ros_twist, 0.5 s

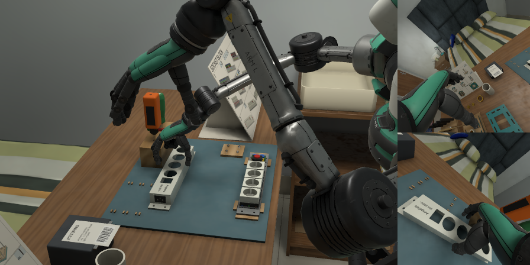R 628 -209 71, 0 0 -100, 100 -1 0, 73, tips 15 3 124, 23 90 125, 6 91 125, -10 40 66, -21 39 59. L 496 299 462, 1 -1 -100, -100 0 -1, 96, tips 15 12 123, 21 -106 124, 4 -106 125, -13 -107 122, -28 -104 102. Base. Camera 287 948 775, 20 -87 -45, -98 -20 -3

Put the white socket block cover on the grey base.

right_twist: {linear: {x: 0.002, y: 0.000, z: -0.052}, angular: {x: 0.00, y: 0.00, z: 0.00}}
right_gripper: {position: 0.073}
right_thumb: {thumb_x: 0.000, thumb_y: 0.000, thumb_z: 0.000}
right_index: {index_x: 0.000, index_y: 0.000, index_z: 0.000}
right_middle: {middle_x: 0.000, middle_y: 0.000, middle_z: 0.000}
right_ring: {ring_x: 0.000, ring_y: 0.000, ring_z: 0.000}
right_little: {little_x: 0.000, little_y: 0.000, little_z: 0.000}
left_twist: {linear: {x: 0.000, y: 0.000, z: 0.000}, angular: {x: 0.00, y: 0.00, z: 0.00}}
left_gripper: {position: 0.096}
left_thumb: {thumb_x: 0.000, thumb_y: 0.000, thumb_z: 0.000}
left_index: {index_x: 0.000, index_y: 0.000, index_z: 0.000}
left_middle: {middle_x: 0.000, middle_y: 0.000, middle_z: 0.000}
left_ring: {ring_x: 0.000, ring_y: 0.000, ring_z: 0.000}
left_little: {little_x: 0.000, little_y: 0.000, little_z: 0.000}
cmd_vel: {linear: {x: 0.000, y: 0.000}, angular: {z: 0.000}}
